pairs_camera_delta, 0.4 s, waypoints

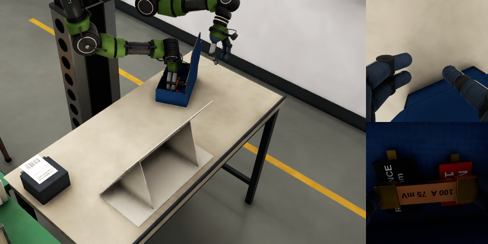R -38 -174 1883, -1 74 67, -22 66 -72, 105, tips 0 -62 145, 12 61 147, -12 61 146. L 155 -265 1739, 9 81 58, -68 48 -55, 35, tips 0 26 146, 12 -25 147, -12 -25 147. Base. Camera 2012, 5 -72 -69

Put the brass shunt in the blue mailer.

R: position x=+0 y=+2 z=+1 rotation rx=+0.0 ry=+0.1 rz=-0.1 grip=+7 thumb thumb_x=+0 thumb_y=-4 thumb_z=+0 index index_x=+0 index_y=+4 index_z=+0 middle middle_x=+0 middle_y=+4 middle_z=+0 | L: position x=+0 y=+0 z=+0 rotation rx=+0.0 ry=+0.0 rz=+0.0 grip=-1 thumb thumb_x=+0 thumb_y=+0 thumb_z=+0 index index_x=+0 index_y=+0 index_z=+0 middle middle_x=+0 middle_y=+0 middle_z=+0
